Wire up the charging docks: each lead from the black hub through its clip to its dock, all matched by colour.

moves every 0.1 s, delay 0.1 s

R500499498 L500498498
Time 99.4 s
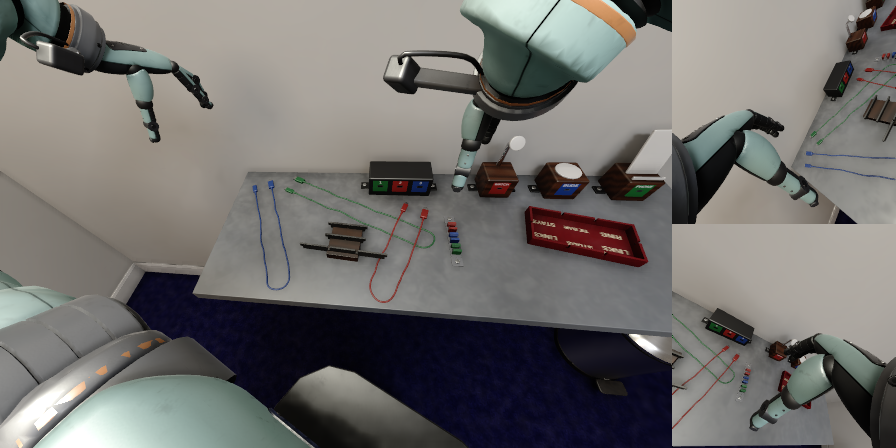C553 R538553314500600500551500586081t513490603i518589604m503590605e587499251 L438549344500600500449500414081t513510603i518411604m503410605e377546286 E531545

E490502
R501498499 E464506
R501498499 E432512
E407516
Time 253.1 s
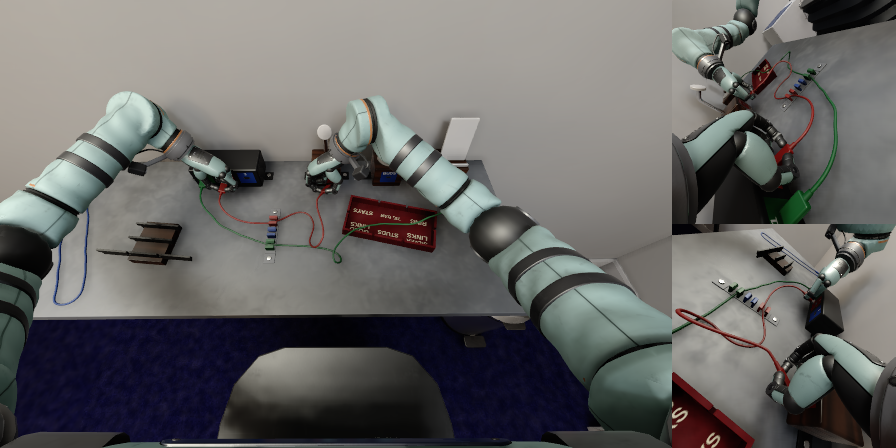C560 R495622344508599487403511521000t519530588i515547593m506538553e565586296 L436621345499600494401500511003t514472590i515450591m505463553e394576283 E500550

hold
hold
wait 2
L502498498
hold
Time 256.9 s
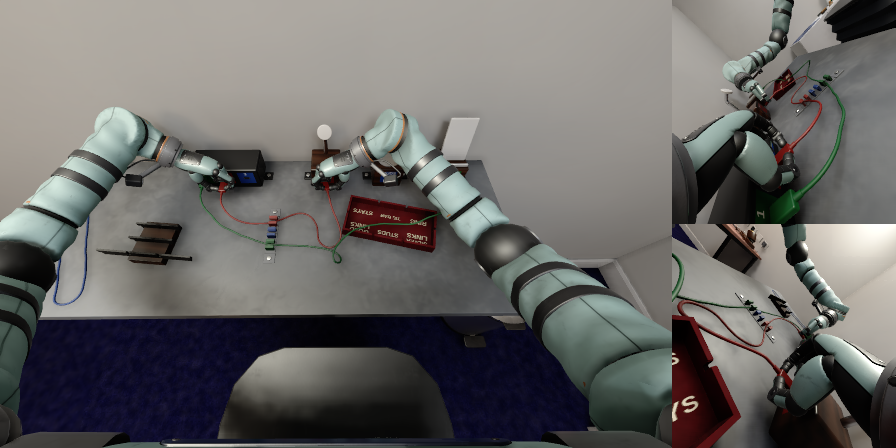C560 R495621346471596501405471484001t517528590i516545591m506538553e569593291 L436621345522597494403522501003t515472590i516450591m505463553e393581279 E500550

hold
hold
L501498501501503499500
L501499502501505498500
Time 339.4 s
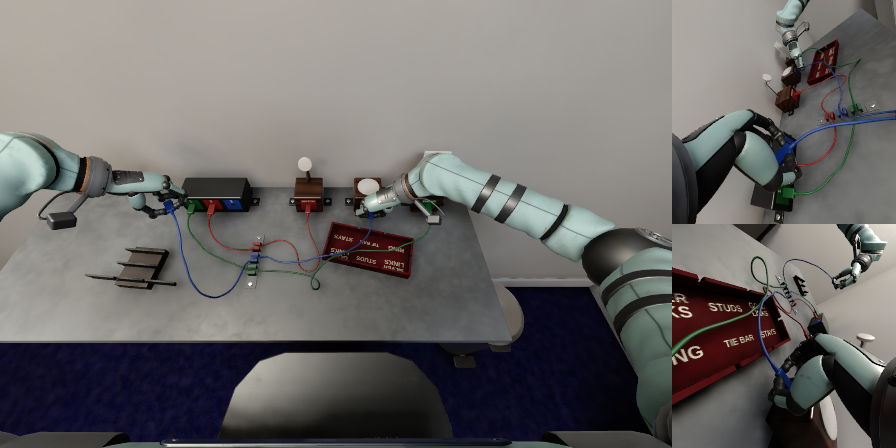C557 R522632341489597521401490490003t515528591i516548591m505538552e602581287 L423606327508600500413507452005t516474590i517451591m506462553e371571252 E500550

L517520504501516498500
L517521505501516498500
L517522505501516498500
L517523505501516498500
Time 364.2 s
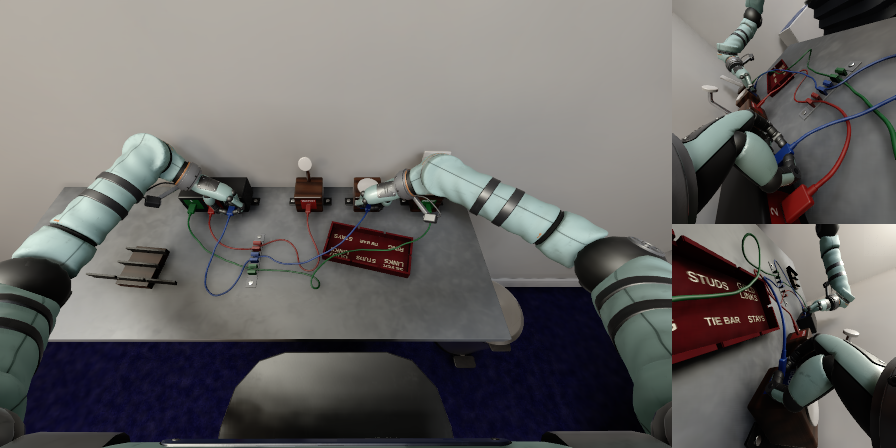C557 R522630349484593533401486491000t521531588i515549592m505538552e601585287 L437631344509599495401510505005t515474590i515450591m506462553e395586281 E500550

R501498506499498500500
hold
R502498505
R502498504499500501500
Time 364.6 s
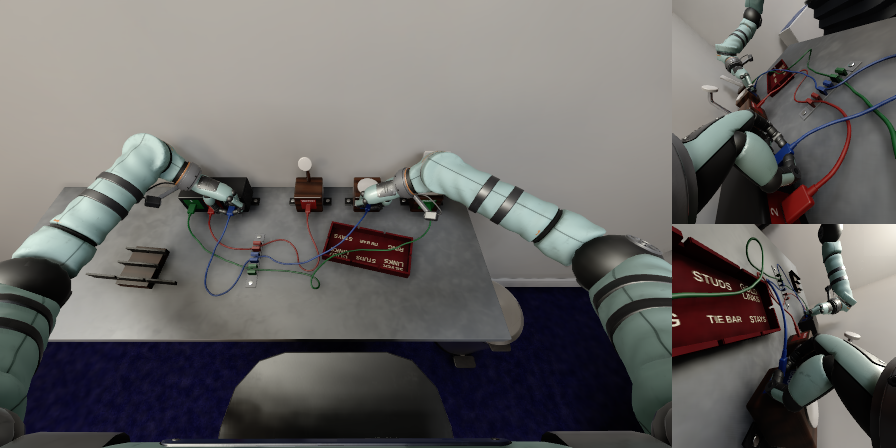C557 R521630349483593533402486488000t521532588i515549592m505538552e600585287 L437631344509599495401510505005t515474590i515451591m506462553e395586281 E500550

hold
hold
hold
hold
hold
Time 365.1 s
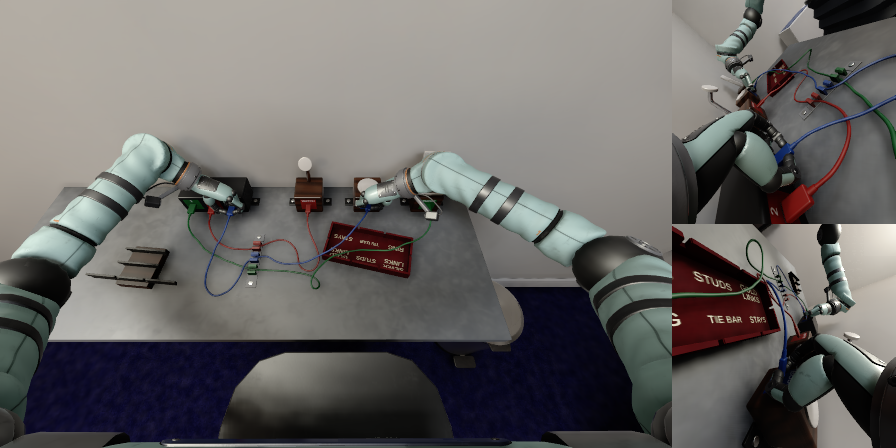C557 R522630349482593532402485488000t521532588i515549592m505538552e601585287 L437631344509599495401510505005t515474590i515450591m506462553e395586280 E500550

hold
R501497500
R501496495
R501495488
R501492482
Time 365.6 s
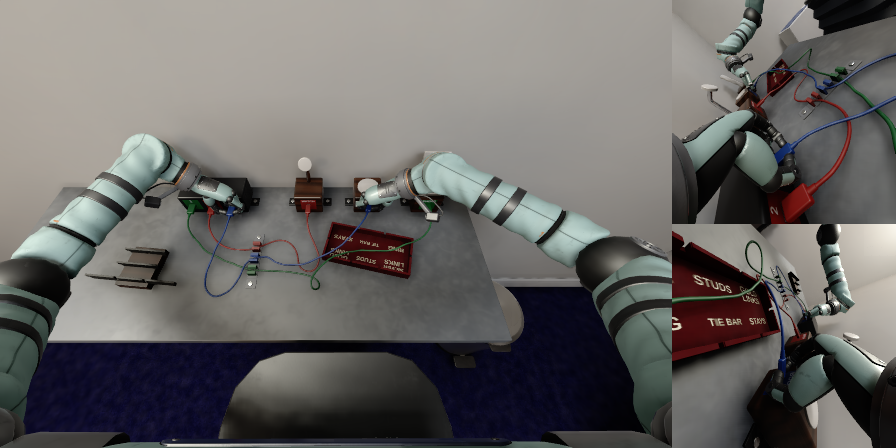C557 R522629346482593532402485489000t520532588i515549592m505538552e602584285 L437632343509599494401510505005t515474590i515450591m506462553e394586279 E500550

R500490478
R500490479
R500493486
hold
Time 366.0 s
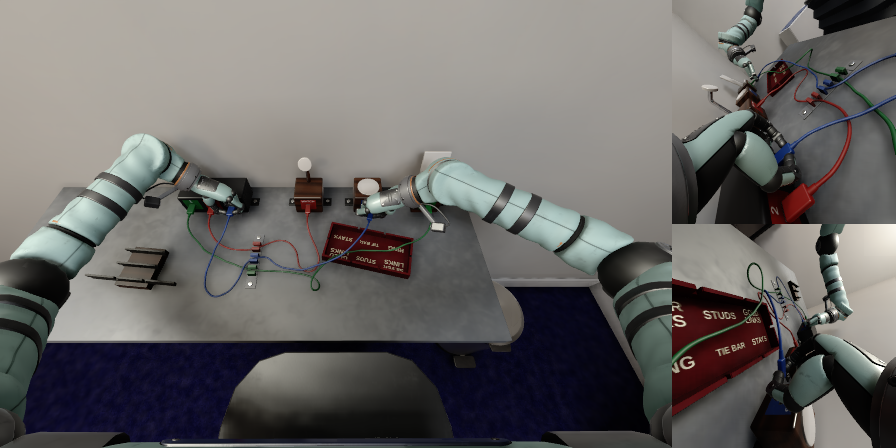C557 R522626338482593532402485489000t520532588i515549592m505538552e607582282 L437631344509599495401510505005t515474590i515450591m506462553e394586279 E500550

hold
hold
hold
hold
R501499499500501499500
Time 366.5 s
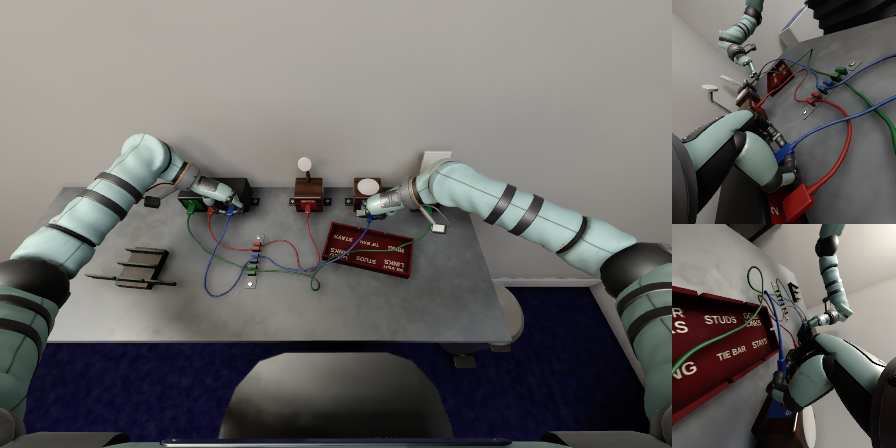C557 R521626338482593532402485489000t520532588i515549592m505538552e607582282 L437631344509599495401510505005t515474590i515450591m506462553e394586279 E500550

R503497494500507499500
R505495488500513499500
R507494482500519498500 Lt499491496
R508492479500524498500
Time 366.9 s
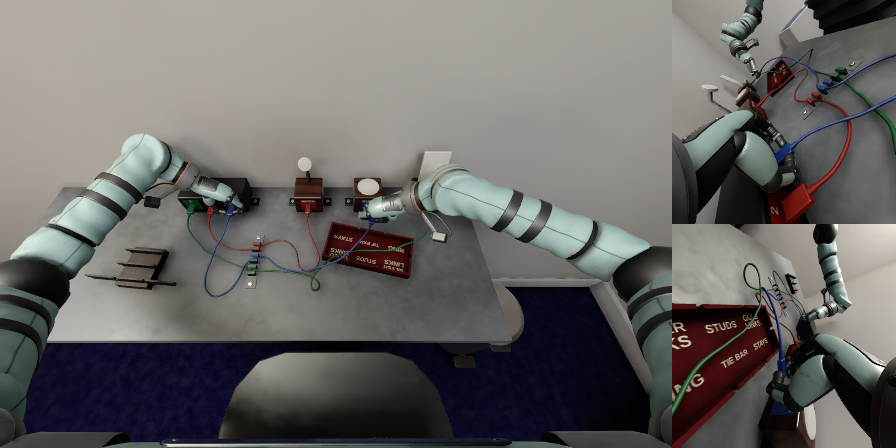C557 R524625333491593534401488507000t520532588i515549592m505538552e611581278 L437631344509599495401510505005t515474590i515450591m506462553e394586279 E500550

R509491477500526498500
R509491477500527498500e500521480
R509492477499528498500
R508493476499529497500
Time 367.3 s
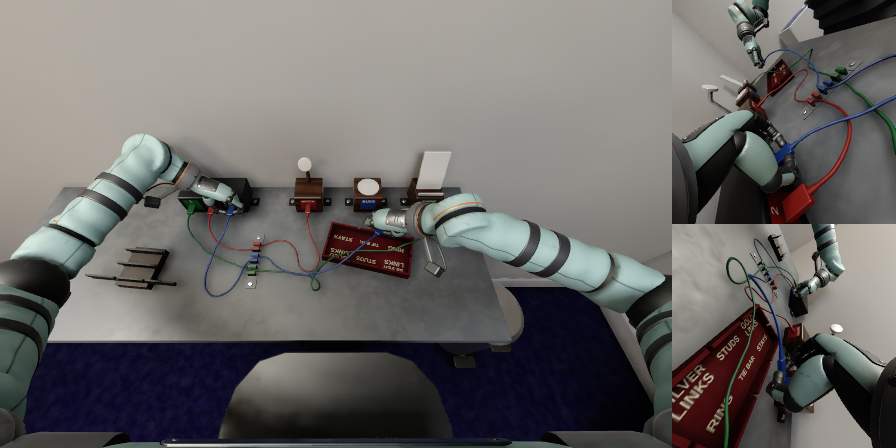C557 R528622324508594534411491545000t520532588i515549592m505538552e612589270 L437632344509599495401510505005t515474590i515450591m506462553e394586280 E500550

R506496475499528497500
R504499473499527498500
R500503471498526498500
R498506469498525498500
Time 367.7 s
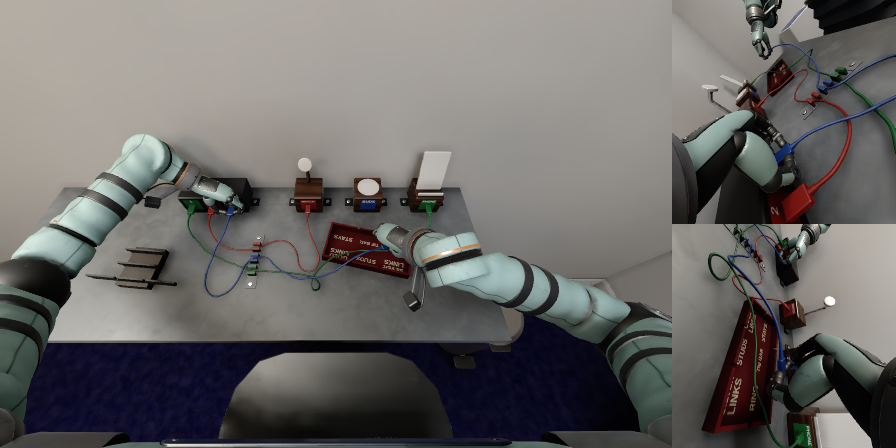C557 R530622312523594526437494577000t520532588i515549592m505538552e604602265 L437632344509599495401510505005t515474590i515450591m506462553e394586280 E500550

R496508467498525498500
R495510466497525498500
R495510467497524498500
R496511469498522498500
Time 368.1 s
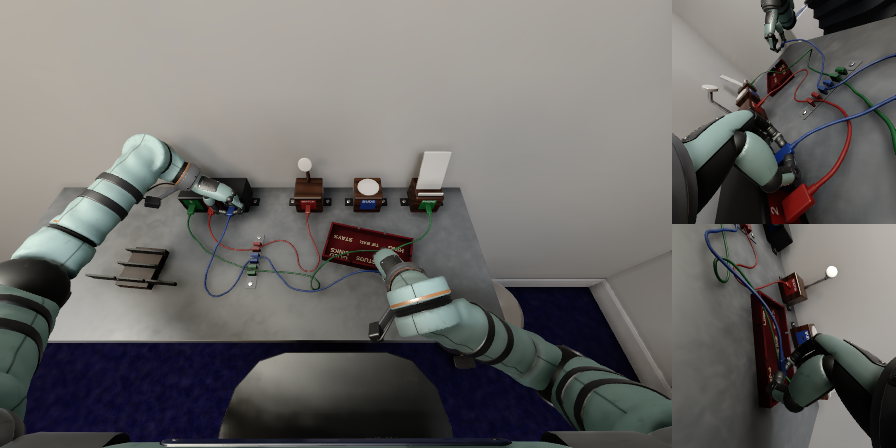C557 R529625298531594512469498595000t520532588i515549592m505538552e584619249 L437632344509599495401510505005t515474590i515450591m506462553e395586280 E500550

R497515476498517499500
R498519484498511499500
R499521492499505499500
R500521497e514495506
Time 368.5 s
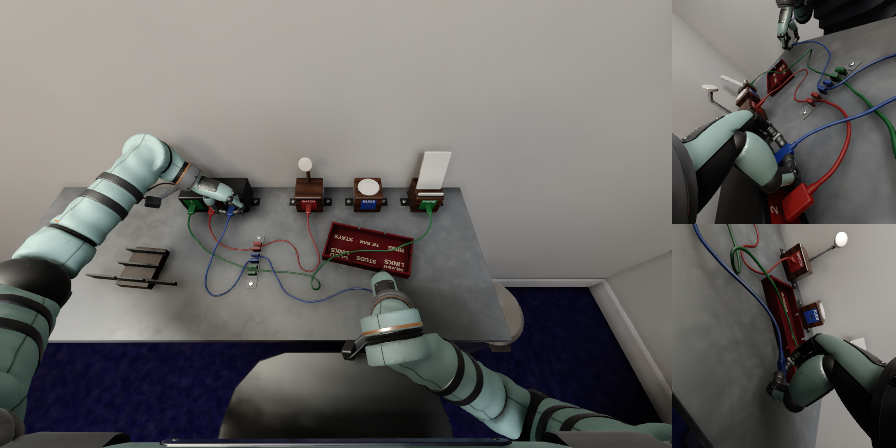C557 R528633291534594505487500599000t520532588i515549592m505538552e578623239 L437632344510599495401510505005t515474590i515450591m506462553e395586280 E500550

R501516499
R501511500
R501506500
hold
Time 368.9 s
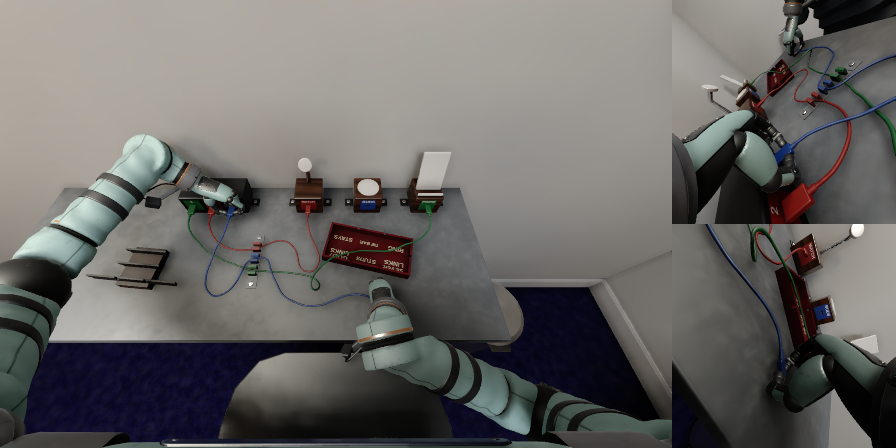C557 R528639291535594505487500599000t520532588i515549592m505538552e582621241 L437632344509599495401510505005t515474590i515450591m506462553e395586280 E500550

hold
Rt500515491i504483488 Lt499493497i502507496
Rt500506498i502493497 Lt500498499i501503499
Rt500499500i500500501 Lt500501500i499500500
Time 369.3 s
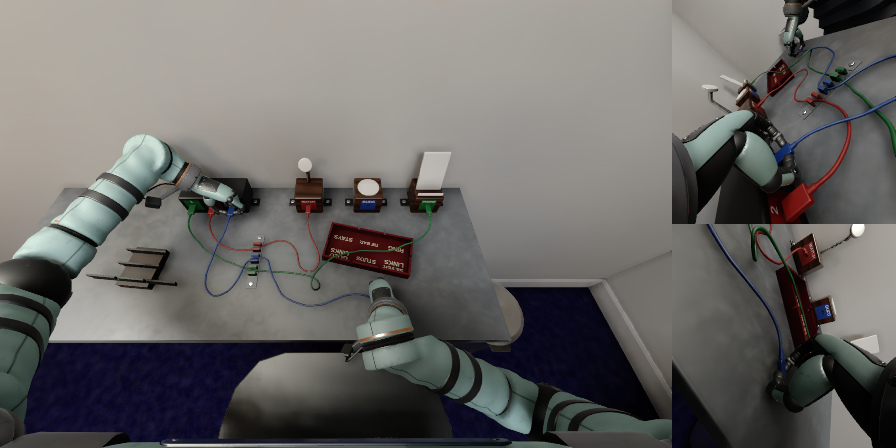C557 R528639291534594505487500599000t521531589i515549592m505538552e582621241 L437632344509599495401510505006t515474590i516450591m506462553e395586280 E500550

Rt499499500i500501500 Lt500501500i499498500
Rt499499499i499502500 Lt499502500i499498500
Rt499499499i499503500
Rt499495500i499507500m500500502
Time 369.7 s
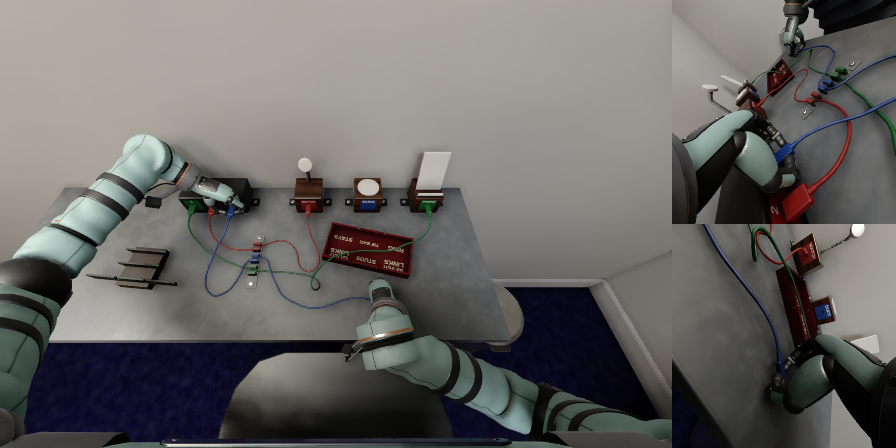C557 R528639291534594504487500599004t520528589i515550591m505538552e582621241 L437632344509599495401510505009t514476590i515448591m506462553e395586280 E500550

Rt496490502i498512500m500499505 Lt500501500
Rt495490502i498512500
Rt495493502i499509500m500500505
Rt496496501i499505500m500500505
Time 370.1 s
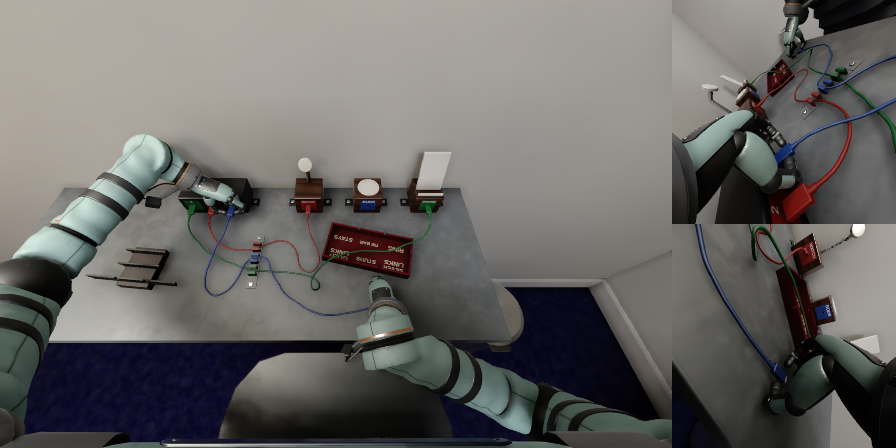C557 R528639291534594504487500599019t515518590i514562591m505537557e582621241 L437632344509599494401510505010t514477590i515448591m506462553e395586280 E500550

Rt498499500i500501500m500500505
Rt500503499i501497499
Rt501509498i501492498m500500499 L501498497501500502500
R500497499t501511497i501489497m500500497 L501499494502501504500
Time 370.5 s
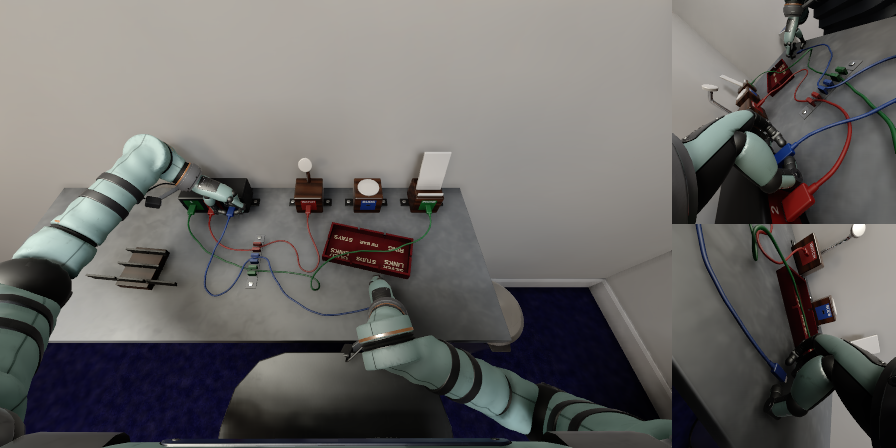C557 R528639291534594504487500599016t514521590i514561590m505537562e582621241 L437632344508600495400509505010t514477590i515448591m506462553e394586279 E500550

R500490499500501501500t501510497i501490497 L500499493503501504500
R500485499500502503500t501507498i501493498m500500497 L500499493503501504500
R500487500499506507500t500492502i499506503m500500502 L500499493502501504500
R500491500498510510500m500500502 L500499494502501504500
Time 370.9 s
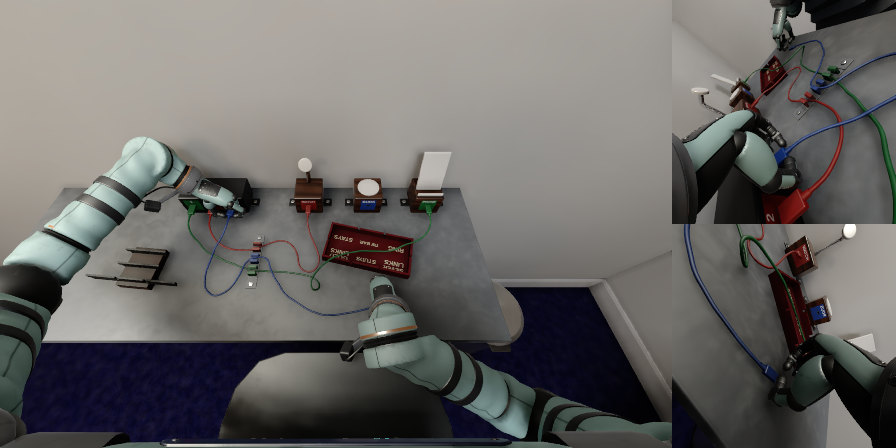C557 R528635291529596502492500600003t515529588i515553589m505537558e579622238 L437632341502600499400502507010t514477590i515448591m506462553e392586277 E500550

R500493501499512513500 L501498496t500499500i500498500m500501503
R500494501499513515500m500500502e494502491 Lt500498500m500500505
R500494500500514515500m500500502e495502491 Li500498500m500500505
R500494500500513514500e496501490 Lm500500505
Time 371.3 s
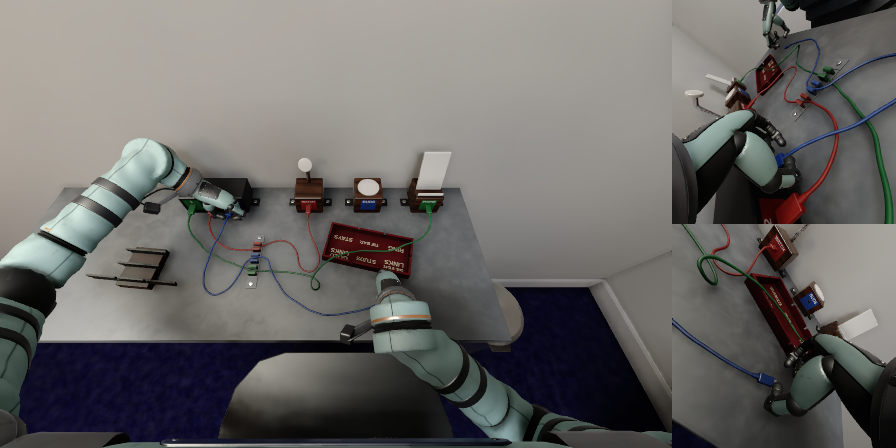C557 R527633291508600497511502599016t514520590i514560591m505537562e575624233 L437632340500600500400500507009t514476590i515446591m506462557e391586276 E500550

R500495500501511512500e498500491 Lm500501504
R500495500501508510500
R501497499501504505500
hold
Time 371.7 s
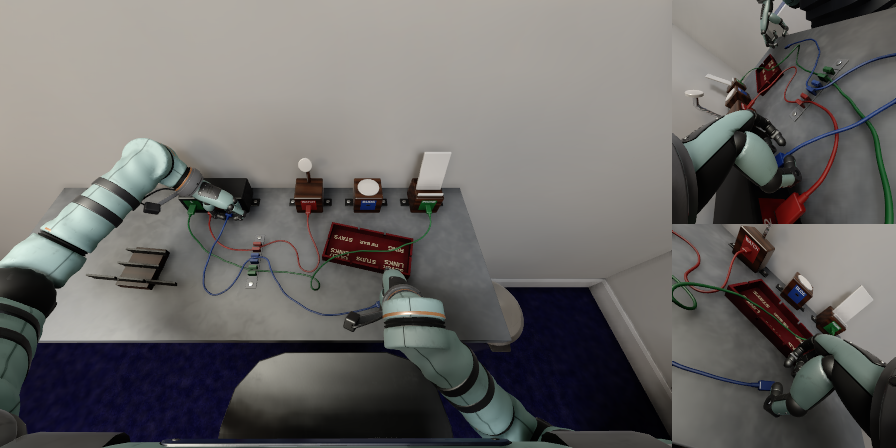C557 R526631291494600498523504597016t514520590i514560591m505537562e575624230 L437632341500600500400500507009t514476590i515446591m506463561e391586276 E500550

hold
R501499500500500500500 Lt500498500i500503500m500500502
Lt500495500i500505500
hold
L500499499i500505500
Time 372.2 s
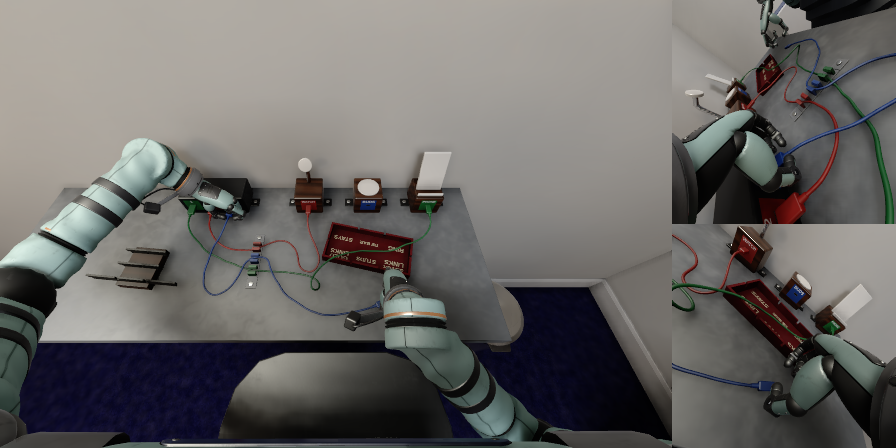C557 R526631292494600498523504597016t514520590i514560591m505537562e575624230 L437632341500600500400500507004t515473590i515449592m506463562e391586276 E500550

Li501505500
Lt500499500i501505500
L501498499t500498500i501505500
Lt500496500i500504500
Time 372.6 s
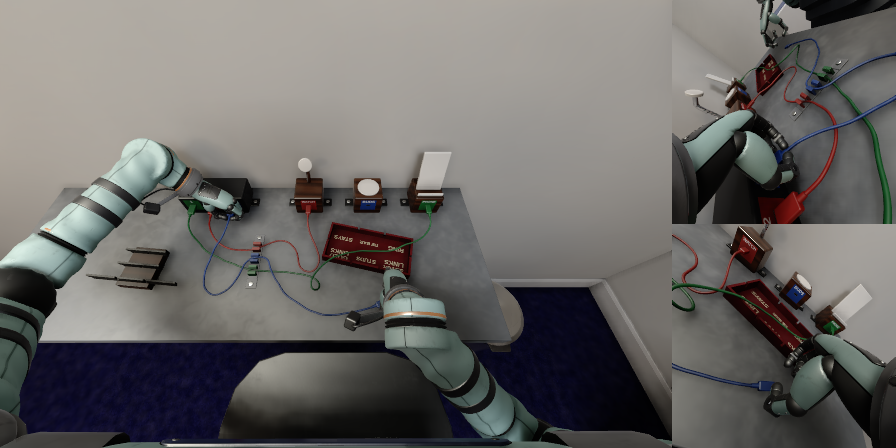C557 R526631292494600498523504597016t514520590i514560591m505537562e575624230 L437632340500600500400500507000t515471591i516454592m506463563e391586276 E500550

Lt500497498i500504498
Lt501488493i502512492m500500498
Lt503480487i505518485m500500497
Lt503480487
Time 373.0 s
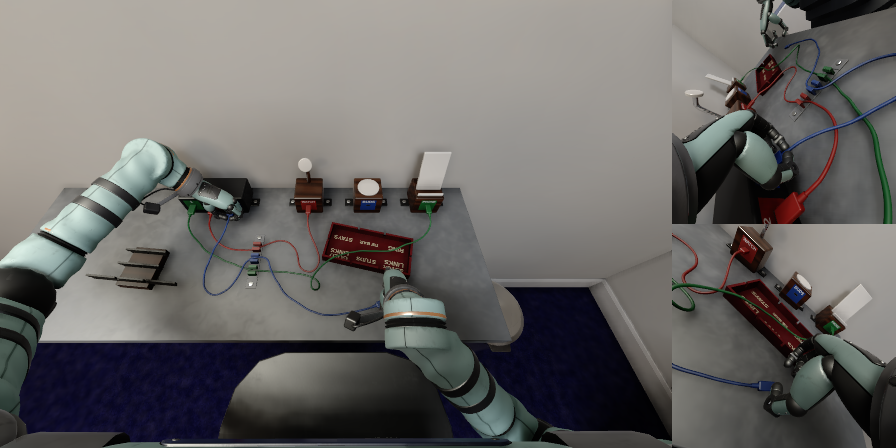C557 R526631292494600498523504597016t514520590i514560591m505537562e575624230 L437632340500600500400500507000t515469590i516457591m506463562e391586276 E500550

Lt502484491i503514490m500500497
Lt501489494i502510493
Lt501492496i502508495m500500497
Lt500494497i501505497
Lt500496498i501504498m500500498
